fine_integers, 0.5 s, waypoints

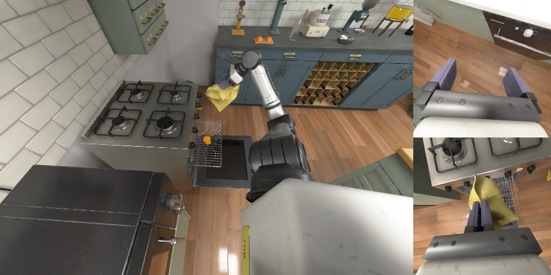R 198 -707 1098, 64 4 -77, 6 -100 0, 3. L 6 616 1076, 38 48 -79, 33 -87 -37, 94. Base. Head -80 54. Camera 173 -72 1515, 10 -57 -81, -99 -17 0
19787,-70682,109783,-29339,-845,-10658,346,602,61647,107641,-25821,-3355,-6379,9400,0,0,0,-13996,9486

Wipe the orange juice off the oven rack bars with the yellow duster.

19710,-70557,109779,-29288,-912,-10738,0,517,61733,107686,-25827,-3278,-6369,9400,0,0,0,-13994,9488
